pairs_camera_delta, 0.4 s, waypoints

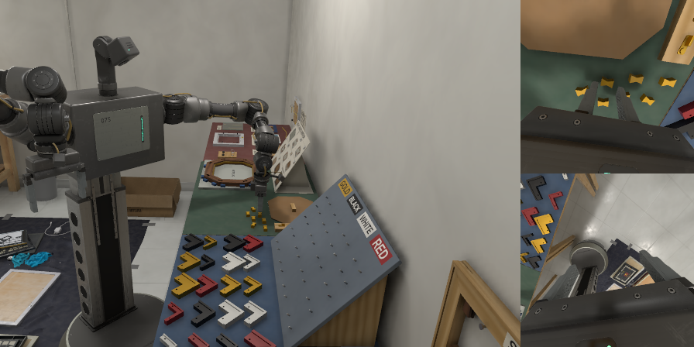R -505 66 1049, -5 93 37, -67 25 -71, 110. L 0 142 1799, -5 93 37, -5 37 -93, 33. Base. Camera 1643, 5 -93 -37

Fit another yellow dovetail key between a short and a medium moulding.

R: position x=+0 y=+0 z=+0 | L: position x=-1 y=+24 z=+10 rotation rx=-0.1 ry=+0.1 rz=+0.0 | base forward=+0 left=+0 turn_left=+0.0
